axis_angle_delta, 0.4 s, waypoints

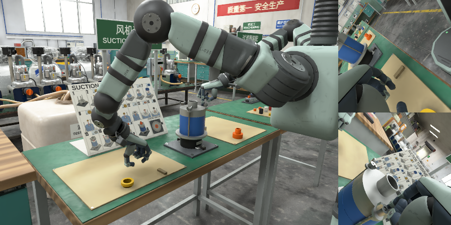R 483 -42 184, 21 22 -95, 65 70 30, 0, tips 18 37 67, 14 40 105, 5 37 62, -8 34 56. L 414 351 57, 0 0 -100, 4 100 0, 15, tips 14 -20 90, 14 -59 92, 6 -37 63, -8 -34 55. Base. Camera -164 769 416, 70 -67 -26, -69 -73 1

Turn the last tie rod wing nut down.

right position: -1.2 -1.8 0.0; rotation: -0.88 -0.15 -0.45 0.1; thumb: 0.0 0.0 0.0; index: -0.1 0.1 0.0; middle: 0.0 0.0 0.0; ring: 0.0 -0.1 0.0
left position: 0.0 0.0 0.0; rotation: 0.91 0.42 -0.06 0.1; gripper: 1.6; thumb: 0.0 0.0 0.0; index: 0.0 0.0 0.0; middle: 0.0 0.0 0.0; ring: 0.0 0.0 0.0
base: 0.0 0.0 0.0
